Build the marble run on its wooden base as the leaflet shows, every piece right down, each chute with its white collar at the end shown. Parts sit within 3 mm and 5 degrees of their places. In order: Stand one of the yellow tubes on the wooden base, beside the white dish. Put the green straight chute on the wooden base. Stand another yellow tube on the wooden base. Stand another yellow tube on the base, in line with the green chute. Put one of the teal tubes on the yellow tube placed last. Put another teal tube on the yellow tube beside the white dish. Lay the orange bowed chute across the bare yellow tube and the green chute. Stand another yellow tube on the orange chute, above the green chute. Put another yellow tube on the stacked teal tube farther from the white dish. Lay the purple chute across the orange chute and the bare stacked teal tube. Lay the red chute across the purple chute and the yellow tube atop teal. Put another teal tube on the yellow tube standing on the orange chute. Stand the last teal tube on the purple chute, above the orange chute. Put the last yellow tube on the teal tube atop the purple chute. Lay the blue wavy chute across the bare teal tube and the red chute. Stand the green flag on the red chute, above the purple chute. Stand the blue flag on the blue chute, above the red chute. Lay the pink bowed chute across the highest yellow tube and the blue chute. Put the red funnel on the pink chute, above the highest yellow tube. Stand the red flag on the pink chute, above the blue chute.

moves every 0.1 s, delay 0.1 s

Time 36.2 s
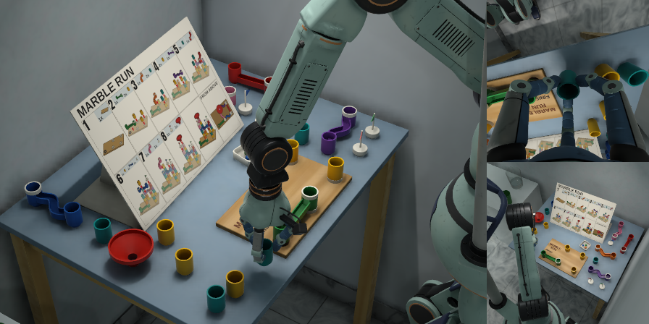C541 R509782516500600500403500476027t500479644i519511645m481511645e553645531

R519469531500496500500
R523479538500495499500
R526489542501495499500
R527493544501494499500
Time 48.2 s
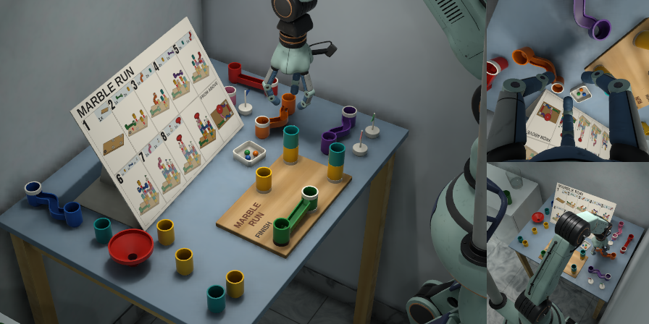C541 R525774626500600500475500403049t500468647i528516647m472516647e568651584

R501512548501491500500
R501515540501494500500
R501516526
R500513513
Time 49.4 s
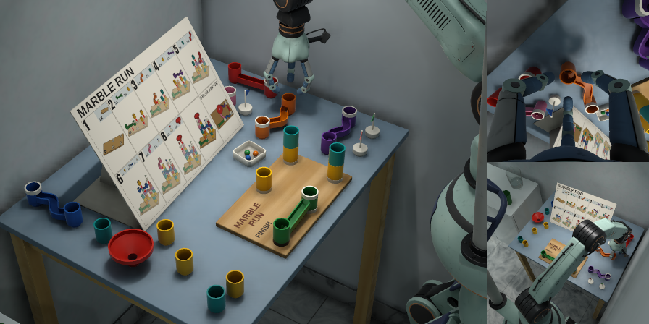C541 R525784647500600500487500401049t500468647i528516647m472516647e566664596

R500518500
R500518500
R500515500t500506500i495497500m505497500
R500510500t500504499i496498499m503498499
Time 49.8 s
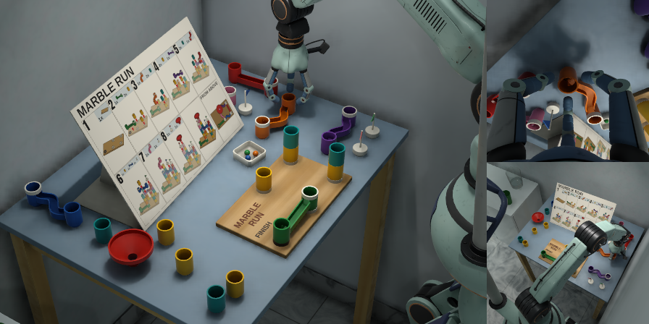C541 R525792647500600500487500401048t500468647i528516647m472516647e564668598

R500505500t500513496i484490494m516490494
Rt500505500i496498500m504497500
Ri498499501
Rt500504499i494497498m506497498
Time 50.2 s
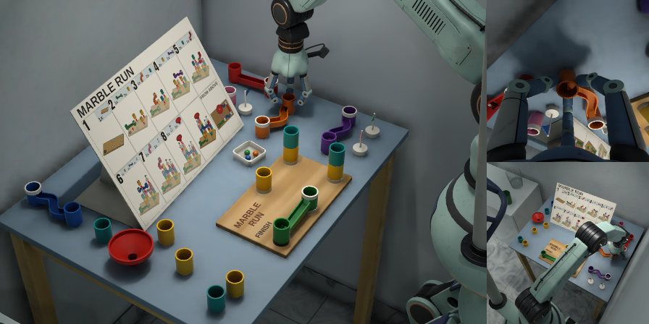C541 R525794647500600500487500401031t500476646i520512645m479512645e564670598

Rt500517491i478487487m522488487
Rt500527484i467481475m533481475
Ri468481476m532481476
R500498500
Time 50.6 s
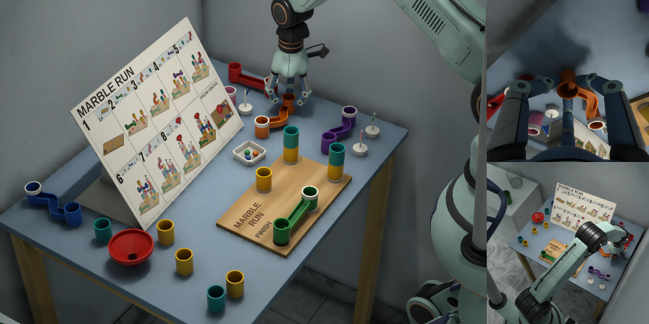C541 R525794647500600500487500401027t500479644i519511644m481511644e564670598

R500491500
R500481498
R501470493500503500500i469482477
R501461486500508500500
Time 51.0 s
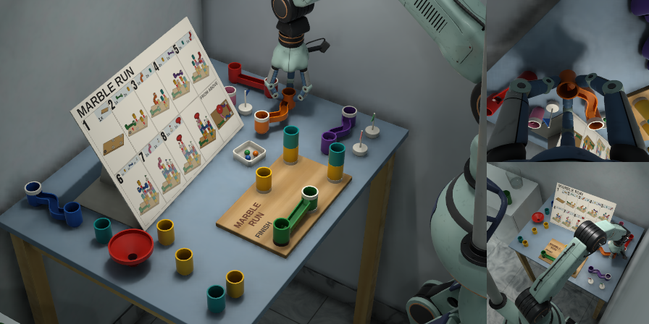C541 R525788647500600500486500401027t500479644i518511644m481511644e565667597

R502459475500513500500
R502464465499517500500
R503471457499522500500
R503478453499526499500
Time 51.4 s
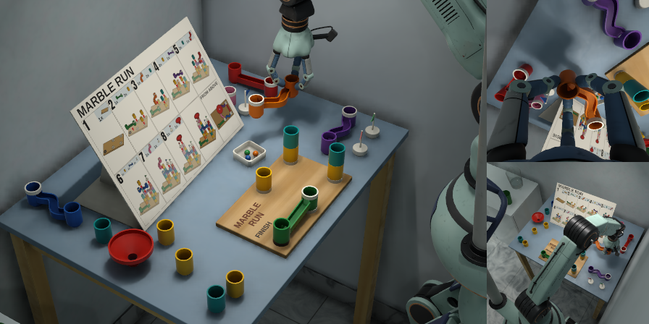C541 R526772634499600501465500406027t500479644i518511644m481511644e569652587

R503483450499530499500
R503487449499532500500
R504491447499533500500
R504494447499533500500
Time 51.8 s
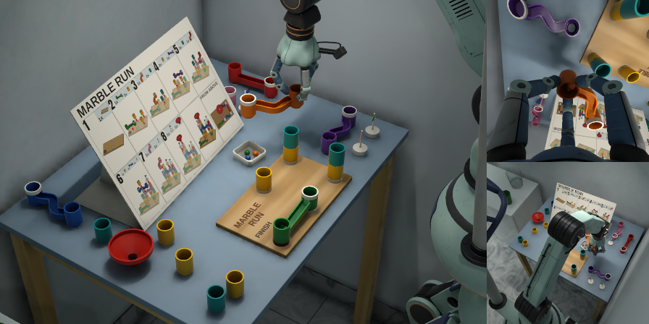C541 R528764609500600501423500436027t500479644i518511644m481511644e574638571

R503496448499532500500
R503497447499531500500
R503499446499530500500
R503500447498527500500t500525485i469481478m532482478
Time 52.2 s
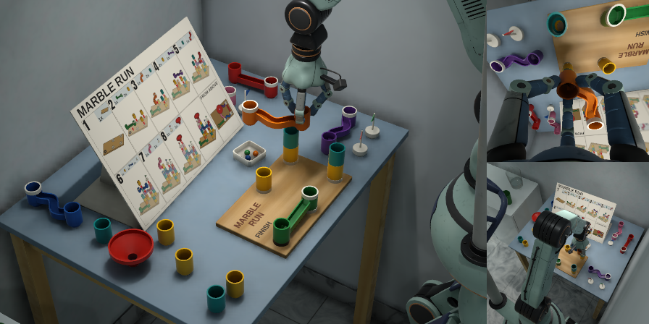C541 R530763589500600501404500473027t500479644i518511644m481511644e577633562

R504503448498522500500
R504506448499518500500
R503512453499512500500
R502516461499507500500
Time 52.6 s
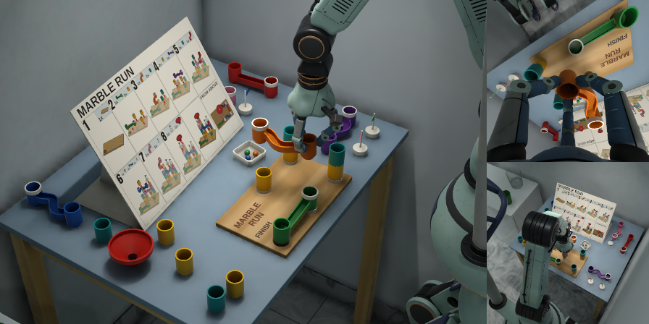C541 R532766564500600501400500506027t500479644i519511644m481511644e578630552

R501517476499504500500
R500515489
R499508497
R500503499
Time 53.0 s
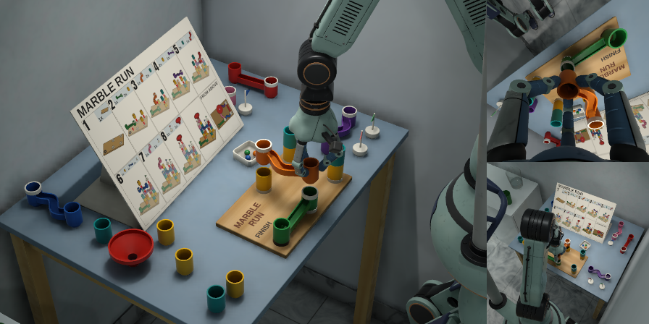C541 R533771557500600500400500510027t500479644i519511644m481511644e574631551

hold
hold
hold
R501507500500499502500
R502514500500498503500
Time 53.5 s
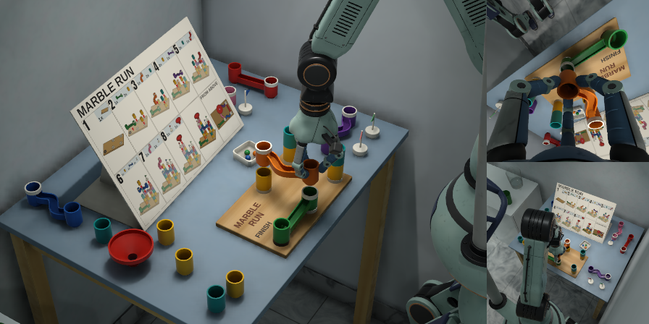C541 R533772557500600500400500509027t500479644i519511644m481511644e572632551

R502515500
R500513500
R499510500
R500507501
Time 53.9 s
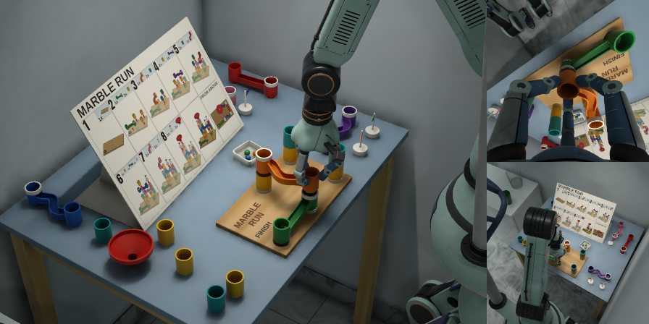C541 R533778557498600500400498508027t500479644i519511644m481511644e569635553

R500505501
R500505500
R500504500501500500500
R500503500
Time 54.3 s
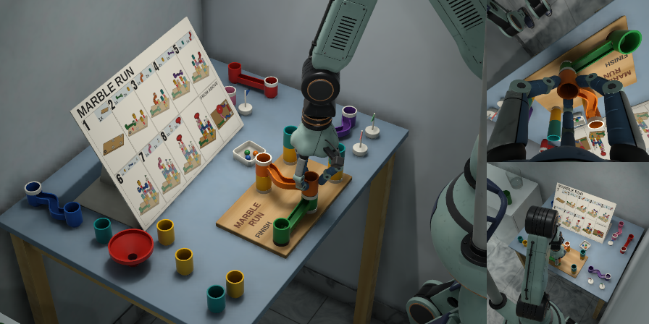C541 R533781557498600500400498508027t500479644i519511644m481511644e566637553

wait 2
Rt500513494i483490491m517490491
R500501500t500500501i499500500m501500500
Rt500498500i502501500m498501500
R501501500t500496500i503502500m497502500
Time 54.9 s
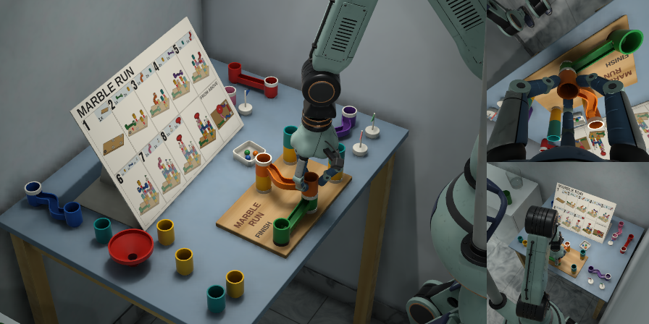C541 R533781557498600501400497508030t500478645i520512645m480512645e566637553

Rt500496499i503502500m497502500
R500499500t500497500
R500492500t500498501i503501501m497501501
R499484498t500496502i504502501m496502501
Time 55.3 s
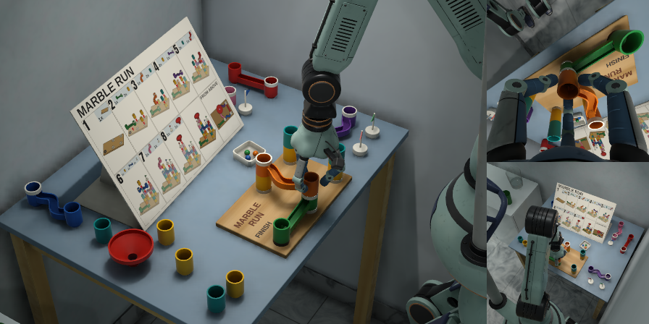C541 R533779557498600501400498508037t500474644i523514645m477514645e567636553

R495480492500502500500t500495502i504502501
R488479484500505500500m497502501
R480485473499512500500t500497501i502501501m498501501
R474493464499518499500
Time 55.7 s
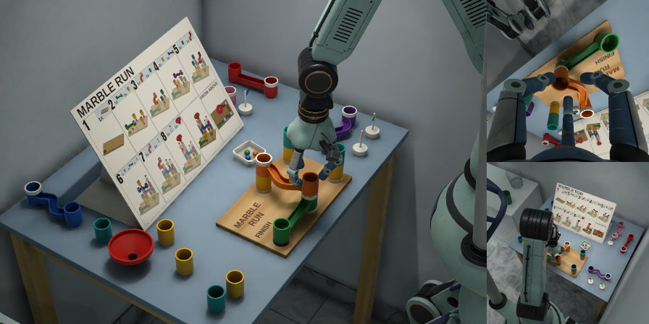C541 R530772552497600501401497514045t500469646i526516646m473516646e572632550

R471499460499524499500
R471502459499529500500i501500500m499500500
R471504460499533500500
R471505460499535500500
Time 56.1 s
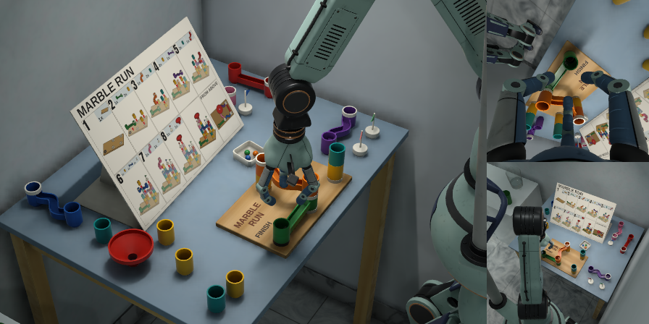C541 R516772532499600501417498556048t500468647i528516647m472516647e564636540

R471506460499534500500
R471508459498532500500
R471510460498528500500
R472511461499524500500
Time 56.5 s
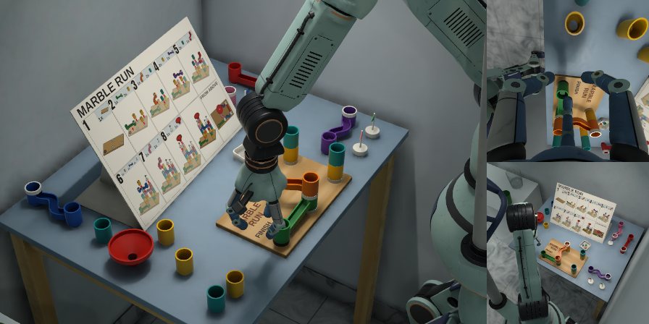C541 R505774517500600501448500586048t500468647i528516647m472516647e557642533

R476513465499517501500
R480514471499509501500
R487513482499504501500
R493512491
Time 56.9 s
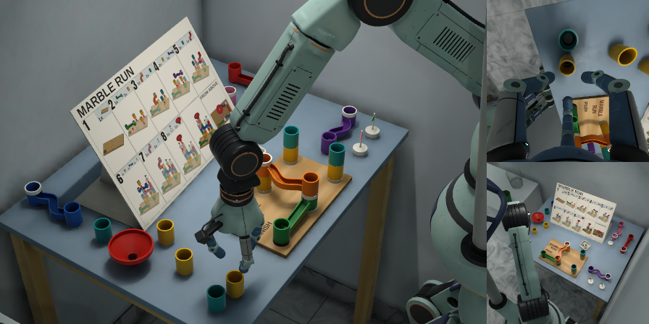C541 R495781502500600500469500595048t500468647i528516647m472516647e548652523

hold
R499502499
hold
hold
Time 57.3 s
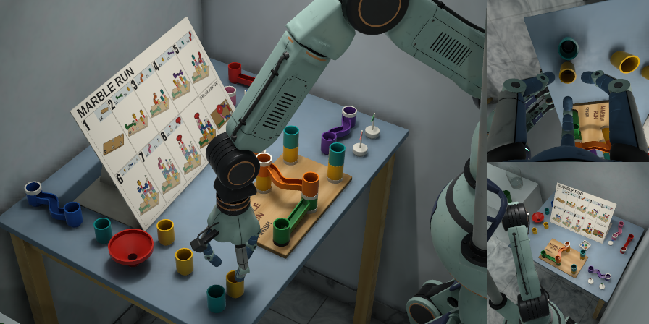C541 R494783501500600500469500595048t500468647i528516647m472516647e547654522

hold
R500506501
R500512501
R500517500
R500518500
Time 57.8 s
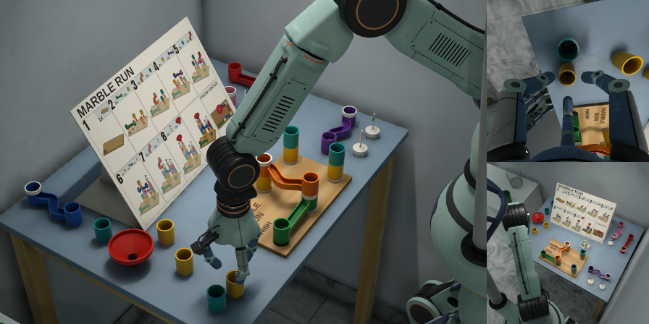C541 R494785501500600500469500595048t500468647i528516647m472516647e546655522

R500517500
R500515500t500506500i495497500m505497500
R500510500t500503499i497498499m504498499
R500505500t500513496i484491494m516491494
